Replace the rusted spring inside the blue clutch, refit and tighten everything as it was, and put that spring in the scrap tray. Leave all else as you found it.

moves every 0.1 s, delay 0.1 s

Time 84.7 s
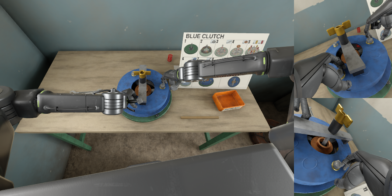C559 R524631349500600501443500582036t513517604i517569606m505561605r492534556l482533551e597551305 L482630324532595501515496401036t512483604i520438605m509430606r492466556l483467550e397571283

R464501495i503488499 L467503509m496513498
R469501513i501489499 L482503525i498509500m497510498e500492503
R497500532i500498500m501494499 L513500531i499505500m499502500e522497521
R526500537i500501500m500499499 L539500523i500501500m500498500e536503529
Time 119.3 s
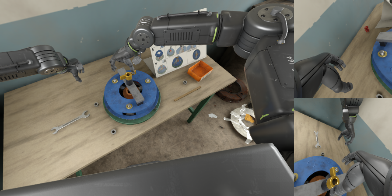C558 R474600347500600500404500526071t512497604i520581605m506581606r492534556l482533550e567543320 L423610348500600500516500401043t513488605i520433605m505433606r492466555l482467550e382540269

hold
hold
hold
hold
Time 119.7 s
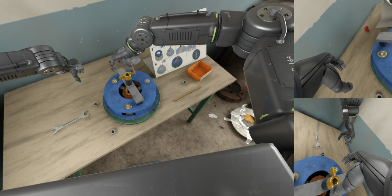C558 R474600347500600500403500526071t512497604i520581605m506581606r492534556l482533550e567543320 L422610348500600500516500401043t513488605i520433605m505433606r492466555l482467550e382540269

hold
R503504499
R503509499
R503515499
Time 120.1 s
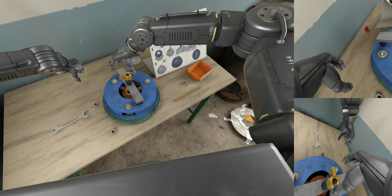C558 R474600347500600500403500526071t512497604i520581605m506581606r492534556l482533550e567543320 L422610348500600500516500401043t513488605i520433605m505433606r492466555l482467550e382540269

R502518499
R501517499
R501513499
R501507499
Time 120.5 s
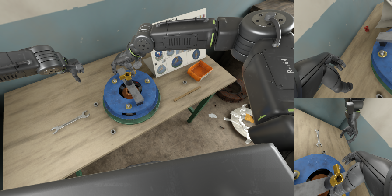C558 R474606347500600500403500526071t512497604i520581605m506581606r492534556l482533550e566546320 L422610348500600500516500401043t513488605i520433605m505433606r492466555l482467550e382540268

hold
hold
hold
R499500514
R495500529
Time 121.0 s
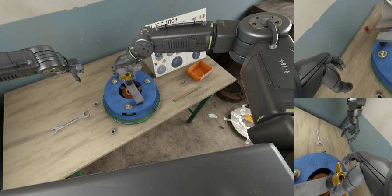C558 R474608347500600500403500526071t512497604i520581605m506581606r492534556l482533550e566547321 L422610348500600500516500401043t513488605i520433605m505433606r492466555l482467550e382540269

R483500534
R471500526e460509505
R461499508e459502503
R461499489t497504501
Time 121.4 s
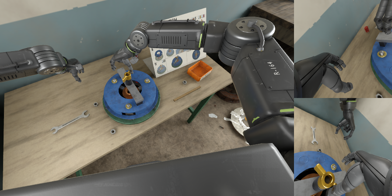C558 R468608358500600499404500526074t514494604i520581605m506581606r492534556l482533550e555550322 L422610348500600500516500401043t513488605i520433605m505433606r492466555l482467550e381540269

R472498470t498504501
R489498459t500505501
R511498460t502504501
R529498468e531489498
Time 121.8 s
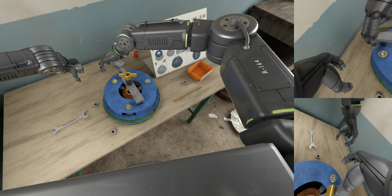C559 R460607348500600500403500526070t509498605i520581605m506581606r492534556l482533550e553547322 L422610348500600500516500401043t513488605i520433605m505433606r492466555l482467550e382540268

R540499487t504500500e535494497
R541499506t504497500e533499496
R531499525t504495499e520505497
R516500536t502493499e502510500
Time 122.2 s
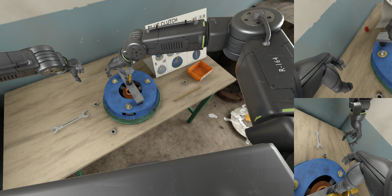C558 R471608345500600500404500526066t514503606i520581605m506581606r492534556l482533550e564546321 L422610348500600500516500401043t513488605i520433605m505433606r492466555l482467550e382540269

R495500538t499494499e481512503
R477499532t496495499
R464499514t494498499
R460498495t494501500
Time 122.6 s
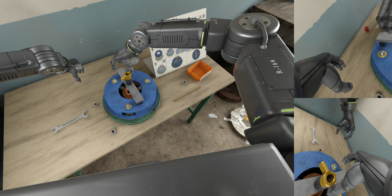C558 R469607357500600499404500526076t516493604i520581605m506581606r492534556l482533550e556549322 L422610348500600500516500401043t513488605i520433605m505433606r492466555l482467550e381540269

R468498474t496504500
R483498461t498504501e493487500
R505498459t501505501
R524498464t503504501
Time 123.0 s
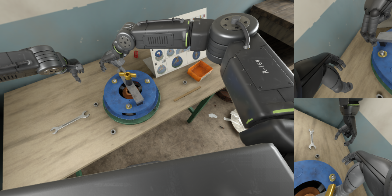C559 R459607349500600500403500526073t508495604i520581605m506581606r492534556l482533550e552545322 L422610348500600500516500401043t513488605i520433605m505433606r492466555l482467550e382540268

R537499482t504502501
R542499500t505499500
R535500520t504497500
R522500534t503495500
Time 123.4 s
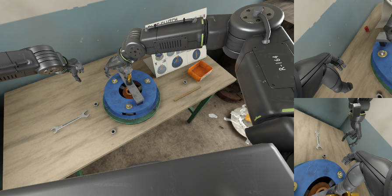C558 R470607345500600500404500526066t513502605i520581605m506581606r492534556l482533550e564544321 L422610348500600500516500401043t513488605i520433605m505433606r492466555l482467550e382540269

R500499539t500494499e487510502
R482499535t497495499e470511504
R467499519t495497499e460506504
R460499501t494501500e461502502
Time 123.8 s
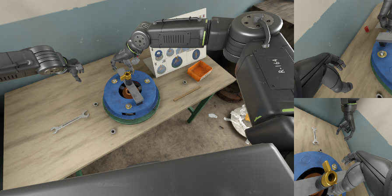C558 R470607357500600500404500526075t517493604i520581605m506581606r492534556l482533550e557548322 L422610348500600500516500401043t513488605i520433605m505433606r492466555l482467550e381540269

R465498479
R477498465t498505501
R498498458t501505501
R518498461t503505501
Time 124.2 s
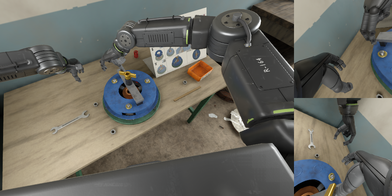C559 R459606351500600500403500526074t508495604i520581605m506581606r492534556l482533550e551544322 L422610348500600500516500401043t513488605i520433605m505433606r492466555l482467550e382540268

R535499476t504503501
R542499494t505500501e537495496
R538500515
R526500531t503495500
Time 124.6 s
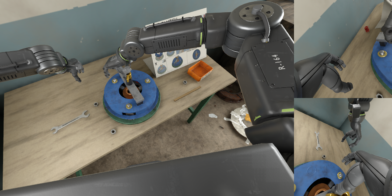C558 R469606344500600501403500526066t513502605i520581605m506581606r492534556l482533550e563542321 L422610348500600500516500401043t513488605i520433605m505433606r492466555l482467550e382540269

R506499538t500494499
R488499537t497495499
R470499524t495496499
R461499507t494500499e459506503
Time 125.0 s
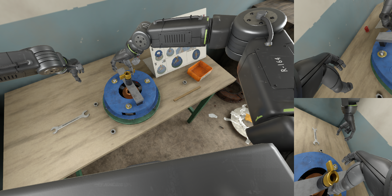C558 R470606356500600500404500526074t517494604i520581605m506581606r492534556l482533550e558547322 L422610348500600500516500401043t513488605i520433605m505433606r492466555l482467550e382540269

R463499485t495503500e469497501
R472498469e481489500
R492498459t500505501e501483499
R512498459t502505501
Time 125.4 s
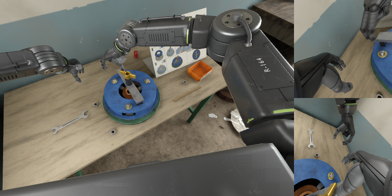C559 R459606352500600500403500526074t508494603i520581605m506581606r492534556l482533550e551544322 L422610348500600500516500401043t513488605i520433605m505433606r492466555l482467550e382540268

R531499471t504503501
R541499488t505501501
R540499510t505498500
R531499526
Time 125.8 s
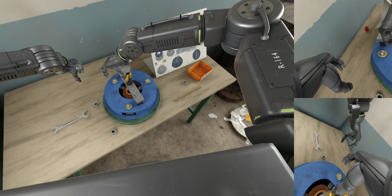C558 R468606344500600501403500526066t512502605i520581605m506581606r492534556l482533550e562540321 L422610348500600500516500401043t513488605i520433605m505433606r492466555l482467550e382540269

R512500536t501494499
R497500537t499494499
R499500521t496495499e490507502
R508499500t495498500e505497499
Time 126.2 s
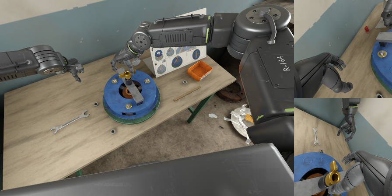C558 R472606355500600500404500526072t516496604i520581605m506581606r492534556l482533550e561545322 L422610348500600500516500401043t513488605i520433605m505433606r492466555l482467550e382540269

R515499479t497500500
R516498470t499502500
R510499474
R505499486
